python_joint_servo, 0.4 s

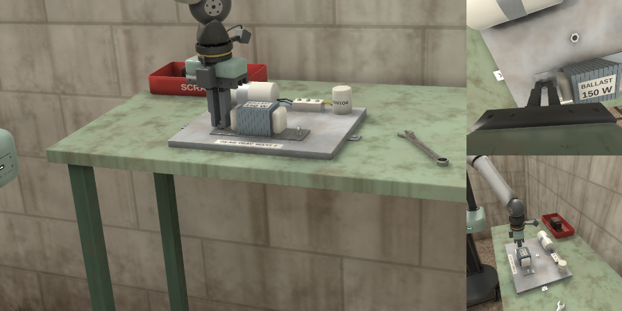R joints -48 42 -10 91 9 48 135, 472 377 915, 0 0 -100, 98 -18 0, 12. Torso joints 545. Camera 1071 -877 1388, -39 84 -37, 92 39 -8
arm.servo_j([-0.840, 0.736, -0.176, 1.582, 0.160, 0.834, 2.348])
arm.gripper.move(0.012)
torso.move(0.545)

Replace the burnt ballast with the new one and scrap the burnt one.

arm.servo_j([-0.838, 0.736, -0.173, 1.582, 0.157, 0.834, 2.341])
arm.gripper.move(0.027)
